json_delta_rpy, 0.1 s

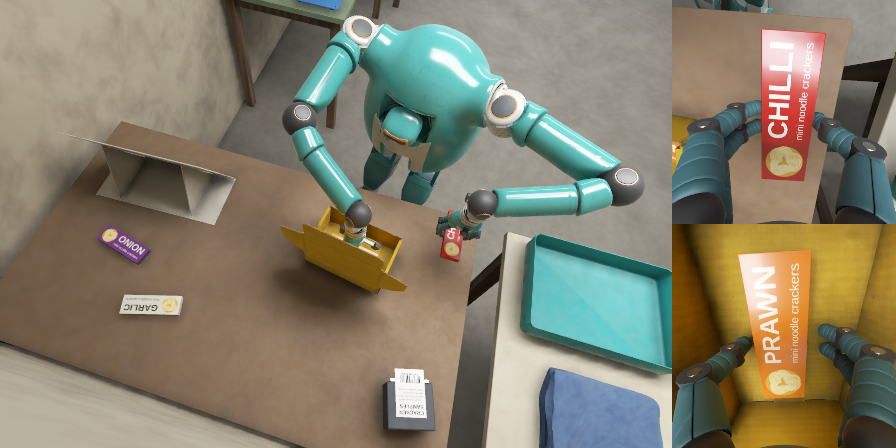R 467 55 19, 0 1 -100, 99 14 0, 74, tips 0 -45 146, 12 45 146, -12 48 146. L 275 292 107, -14 -6 -99, -30 95 -2, 50, tips 0 38 145, 12 -30 146, -12 -30 146. Base. Camera 948 247 1146, -42 -22 -88, -56 83 5

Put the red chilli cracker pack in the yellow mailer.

{"right": {"position": {"x": -0.4, "y": -0.3, "z": 13.1}, "grip": 0.53, "thumb": {"thumb_x": 0.0, "thumb_y": 5.1, "thumb_z": -1.0}, "index": {"index_x": 0.0, "index_y": -3.4, "index_z": -0.1}, "middle": {"middle_x": 0.0, "middle_y": -7.2, "middle_z": -1.0}}, "left": {"position": {"x": 7.7, "y": -8.3, "z": 3.5}, "rotation": {"roll": 0.0, "pitch": 0.5, "yaw": 3.3}, "grip": 0.28}}
